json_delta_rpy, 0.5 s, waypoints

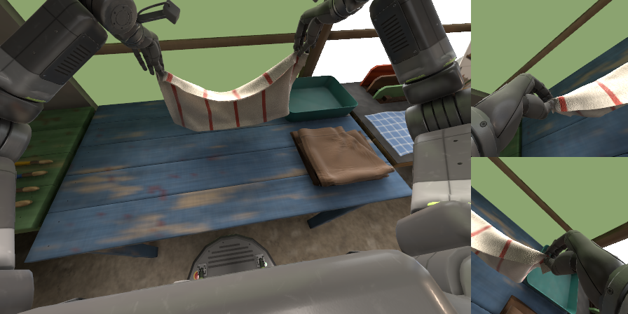R 616 -289 1105, 11 2 -99, 98 16 11, 0, tips 17 46 122, 20 60 126, 4 55 124, -12 51 121, -28 53 109. L 615 144 1072, 9 0 -100, -100 -5 -9, 0, tips 15 -46 121, 17 -61 125, 4 -55 124, -12 -53 122, -28 -55 109. Base. Head -8 52. Camera 102 -11 1335, 55 -8 -83, -14 -99 1

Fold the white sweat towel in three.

{"right": {"position": {"x": 1.0, "y": -0.7, "z": -1.6}, "rotation": {"roll": -0.4, "pitch": 0.1, "yaw": -1.4}, "thumb": {"thumb_x": 3.6, "thumb_y": 31.0, "thumb_z": -19.0}, "index": {"index_x": -1.3, "index_y": -25.6, "index_z": -11.6}, "middle": {"middle_x": 0.6, "middle_y": -9.3, "middle_z": -4.8}, "ring": {"ring_x": 0.0, "ring_y": -0.1, "ring_z": 0.0}, "little": {"little_x": 0.1, "little_y": 0.0, "little_z": 0.0}}, "left": {"position": {"x": 2.6, "y": 20.9, "z": 26.9}, "rotation": {"roll": 0.4, "pitch": -0.8, "yaw": -2.5}, "thumb": {"thumb_x": 5.3, "thumb_y": -29.3, "thumb_z": -17.9}, "index": {"index_x": 3.2, "index_y": 23.8, "index_z": -10.1}, "middle": {"middle_x": 1.1, "middle_y": 7.2, "middle_z": -3.4}, "ring": {"ring_x": 0.0, "ring_y": 0.1, "ring_z": 0.0}, "little": {"little_x": 0.0, "little_y": 0.1, "little_z": 0.0}}, "base": {"forward": 0.0, "left": 0.1, "turn_left": 0.0}, "head": {"pan": -0.1, "tilt": 0.0}}
